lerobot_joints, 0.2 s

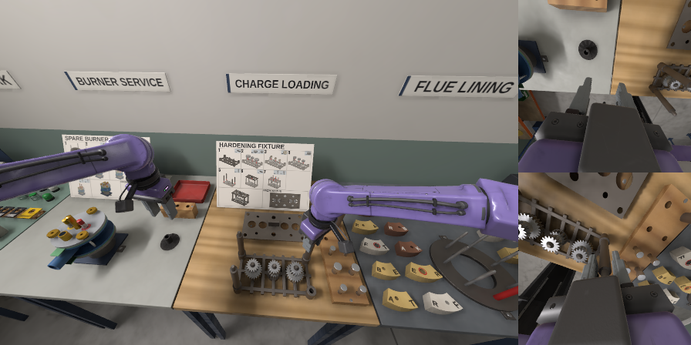R joints 127 40 53 119 -47 -80 51, 422 -139 974, 0 0 -100, 61 -79 0, 28. L joints 159 57 27 114 -32 -96 58, 441 310 1066, 0 0 -100, -12 -99 0, 47. Torso joints 755. Base. Camera 136 6 1483, 77 5 -63, 7 -100 0
{"right_j1.pos": 127.0, "right_j2.pos": 39.9, "right_j3.pos": 52.9, "right_j4.pos": 119.3, "right_j5.pos": -47.1, "right_j6.pos": -80.4, "right_j7.pos": 51.4, "right_grip.pos": 30, "left_j1.pos": 158.9, "left_j2.pos": 57.2, "left_j3.pos": 27.4, "left_j4.pos": 114.4, "left_j5.pos": -32.1, "left_j6.pos": -95.8, "left_j7.pos": 57.5, "left_grip.pos": 50, "t1.pos": 755.4, "forward.pos": 0.0, "left.pos": 0.0, "turn_left.pos": 0.0}

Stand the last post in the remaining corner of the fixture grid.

{"right_j1.pos": 127.3, "right_j2.pos": 39.9, "right_j3.pos": 53.0, "right_j4.pos": 119.3, "right_j5.pos": -46.7, "right_j6.pos": -80.7, "right_j7.pos": 51.4, "right_grip.pos": 36, "left_j1.pos": 158.9, "left_j2.pos": 57.2, "left_j3.pos": 27.4, "left_j4.pos": 114.4, "left_j5.pos": -32.1, "left_j6.pos": -95.8, "left_j7.pos": 57.5, "left_grip.pos": 50, "t1.pos": 755.4, "forward.pos": 0.0, "left.pos": 0.0, "turn_left.pos": 0.0}
